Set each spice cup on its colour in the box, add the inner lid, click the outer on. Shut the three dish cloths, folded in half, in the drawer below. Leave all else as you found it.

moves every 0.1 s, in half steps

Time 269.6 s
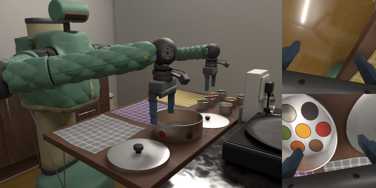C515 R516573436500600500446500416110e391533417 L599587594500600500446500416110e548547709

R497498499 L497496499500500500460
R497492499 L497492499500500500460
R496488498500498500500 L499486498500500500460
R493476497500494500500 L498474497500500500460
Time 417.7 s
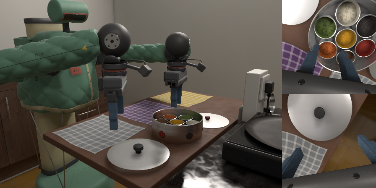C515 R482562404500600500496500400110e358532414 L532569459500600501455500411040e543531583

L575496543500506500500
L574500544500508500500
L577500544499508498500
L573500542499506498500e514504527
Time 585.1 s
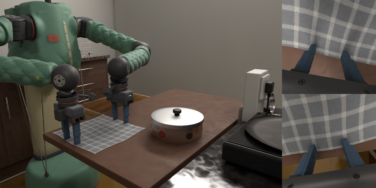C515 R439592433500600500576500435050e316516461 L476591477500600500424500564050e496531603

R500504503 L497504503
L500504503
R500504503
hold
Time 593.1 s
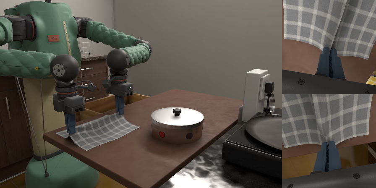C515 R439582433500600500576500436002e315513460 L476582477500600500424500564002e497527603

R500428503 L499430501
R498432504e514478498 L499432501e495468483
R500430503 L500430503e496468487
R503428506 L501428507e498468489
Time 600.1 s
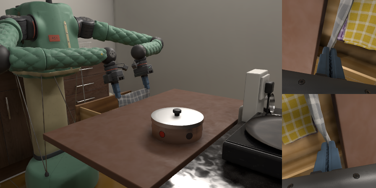C515 R468584540523595480572470437002e360523469 L506584583523595479428531563002e524527717

R505498493 L505496493
R507496490 L507498490
R512496489 L509498489499498499500
R513498488497498500500 L512498489
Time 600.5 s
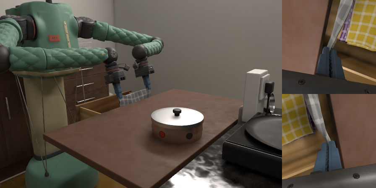C515 R471584538523595480572470438002e360523470 L508584581523595479428531562002e524528715

R506504495 L504504496
R493510504 L494508505
R487512509 L485512511
R484512512 L484512512
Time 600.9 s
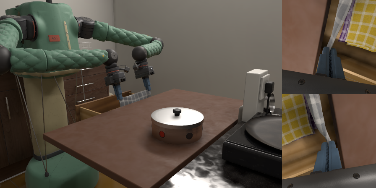C515 R470587538523595479572469438002e361524470 L507587582523595479428531562002e523528716

R484512512 L484512512501500499500
R484512512 L485510514
R485508514 L484508515500498500500
R487504515500498500500 L482506516
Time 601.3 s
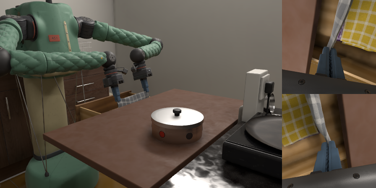C515 R467589541523595479573469439002e360526470 L504589585524595479427531561002e523530718

R491502511500496500500 L484504515499496501500
R497502506500494500500 L487504512499494501500
R503500497499492501500 L491504508499492501500
R506498495499492501500 L494504505500492500500
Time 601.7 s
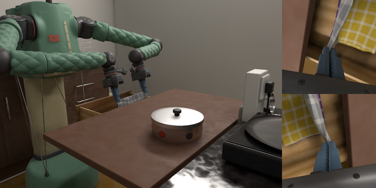C515 R467590542523595480575469442002e360526470 L502591587523595479425531558002e522531720

R506498495497494500500 L496502504500494500500
R504498496497496500500 L496500501499496501500
R503498497 L497498500499496501500
R501498499500498500500 L499498501
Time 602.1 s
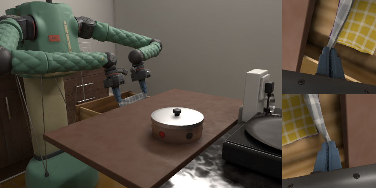C515 R468590541523595479577469444002e361525470 L502592587523595480422531555002e522531720

hold
L497498500
hold
hold
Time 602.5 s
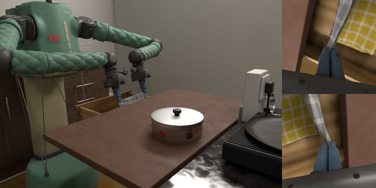C515 R469590541523595479577469445002e361526470 L502592587523595480422531555002e522531720

hold
hold
hold
hold
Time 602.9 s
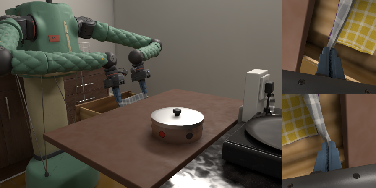C515 R469590541523595479577469445002e361526470 L502592587523595480422531555002e522531720

hold
hold
L496498501
R494498503 L494500503
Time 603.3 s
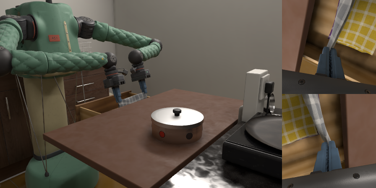C515 R469590541523595479577469445002e361526470 L502592588523595480422531555002e522531720

R491502505499498499500e504498502 L491502505499500499500
R488504508 L488504508
R485506511499500499500 L484508512497498497500
R481510515499500499500 L483510513
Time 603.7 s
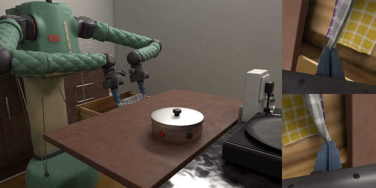C515 R466592543524595479577468446002e361525470 L500594590525595479422532554002e521532721

R481512515497500497500 L480512513497500497500
R481512512 L481512512497500497500
R481512512497498497500 L481514512
R483514513 L481516512499500499500
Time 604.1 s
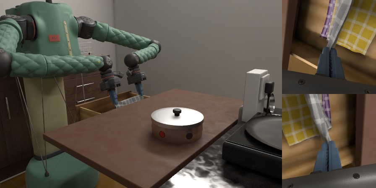C515 R463595545526594477577466447002e360528471 L497597592526594478423534554002e520534724

R484516512499500499500 L481516512497500497500e497504503
R485518511499500499500 L484516512
R484516509497500497500 L485516511
R484516509 L485518511499498499500
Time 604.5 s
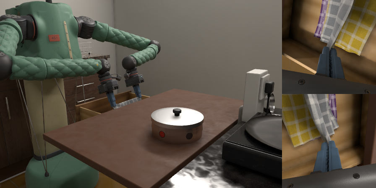C515 R460599548527593476577464447002e359531471 L493601595527593476423536553002e519535726

R487512509 L487514509
R488510508499498499500 L488510508499500499500
R491506505 L491506505
R494504503 L493502504499500499500
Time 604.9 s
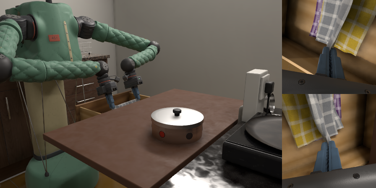C515 R458601549528593475577463448002e358532472 L492604596528593476423537552002e518536727

hold
R497498500 L497498500
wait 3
R499496499 L499494499
R501494499 L500492497
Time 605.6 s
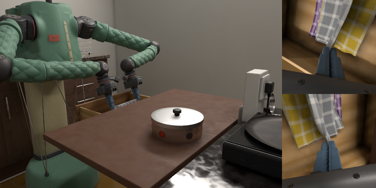C515 R458601549528593475577463448002e358533472 L491604596528593475423537552002e518536727

R504490496 L504490496
R507486493 L506488495
R510482490501498501500 L509484492501498501500
R513480488 L510480490
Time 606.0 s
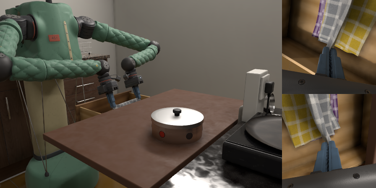C515 R460599548528593476577464448002e359531471 L493602595528593476423537552002e518536726

R515478486 L512478489501498501500
R516478488501498501500 L512478489501498501500
R516478488 L513480491501498501500
R516478488501498501500 L515480489501498501500
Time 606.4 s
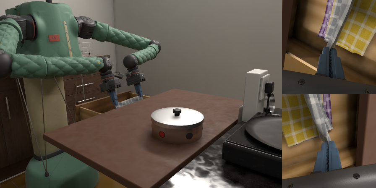C515 R464595545527594477578465449002e360528471 L496598593527594477422535551002e519534725

R517480487501498501500 L513480488501498501500
R519482485 L513482488501498504500
R518484484501498501500e513486502 L513486488501498504500
R519486485501498504500 L515486486503498503500
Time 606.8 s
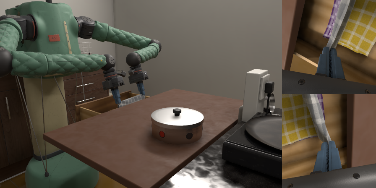C515 R468593543526594478579466449002e361525471 L499595591525594478420533551002e520533723

R516488488 L512486486501498501500
R512490489501498501500 L510488490
R506492492 L506492495
R503494494 L503494497
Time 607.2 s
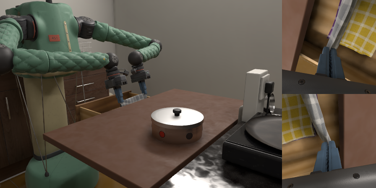C515 R471591540524595479581469450002e362524471 L502593588524595479419531550002e521532721

R500496497500500500500 L499496499501498501500
hold
L497498500500500500500
hold
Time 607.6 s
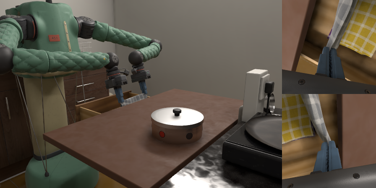C515 R472590540524595480581469450002e362524471 L502593588523595480419530550002e521532721

hold
hold
hold
hold
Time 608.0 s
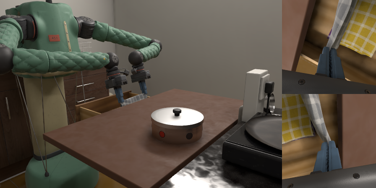C515 R472591540524595479581469450002e362524471 L502593588524595480419531550002e521532721

hold
hold
hold
hold
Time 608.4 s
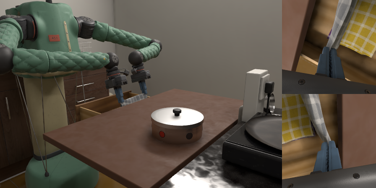C515 R472591540524595479581469450002e362524471 L502593588524595480419531550002e521532721

hold
R499498501 L496498501
R497500503 L494500503
R493504504500498500500 L491504505500498500500
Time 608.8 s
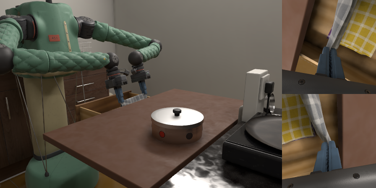C515 R472591540524595479581469450002e363524471 L502594588524595480419531550002e521532721

R491508505 L490508507499498499500
R488512508497496500500 L485514511499498499500
R487514509 L483516513499496499500
R485514511497496500500 L481518512497496500500
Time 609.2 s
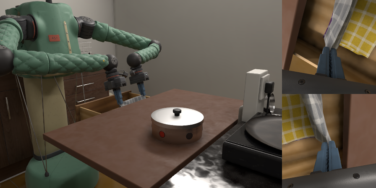C515 R470593541524595479582468452002e362525471 L500597590524595479418532548002e520534722

R484514512499498499500 L481516512496498498500
R481516512497498497500 L480516513
R481516512 L480516513
R483514511 L481516512499500499500e497506500
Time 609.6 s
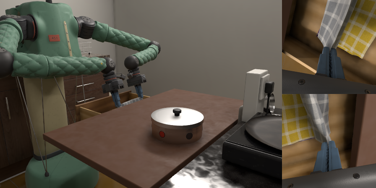C515 R467597544525594478582467454002e361528471 L496600593525594478418533547002e519536725

R484512512499500499500 L483514511497500497500
R483512511 L484512509
R487510509499500499500 L487510509499500499500
R491506505499500499500 L491506505
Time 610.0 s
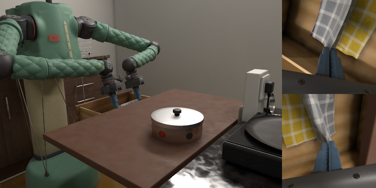C515 R464600546526594477582466454002e360530471 L493604595526594477418534546002e518537726

R493502504 L494502503
L496500501
hold
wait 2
L496496501
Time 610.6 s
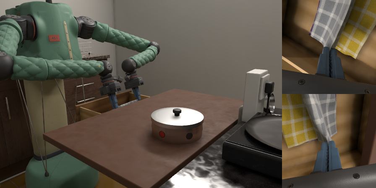C515 R463601546526594477582465454002e360530472 L493605596526594476418535546002e518537727

R494496503 L493496504500498497500
R491494505499498499500 L490494507
R488492508 L484494509499498499500
R487492509500496500500e503494500 L483494511
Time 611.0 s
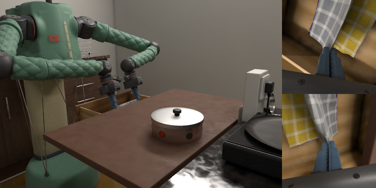C515 R462600547527593476582465455002e360530471 L491604597528593476418536545002e517537727

R487494509 L483494511500498500500
R490494507 L488494508
L493496504500498500500
R496496501 L496496501
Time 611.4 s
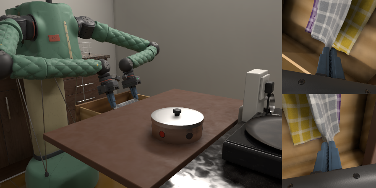C515 R460600549527593477583465456002e360529471 L489604599528593477418536544002e517538728

hold
R497498500499500499500
hold
hold
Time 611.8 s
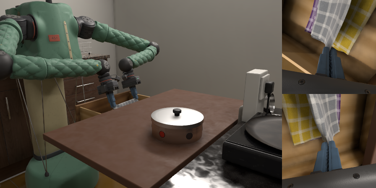C515 R460600549527593476582465456002e360529471 L488604599528593477418536544002e517538728

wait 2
L497498500
hold
R496500501 L496500501
R494502503 L496502501
R493506504 L494506503
R493508504 L493506504
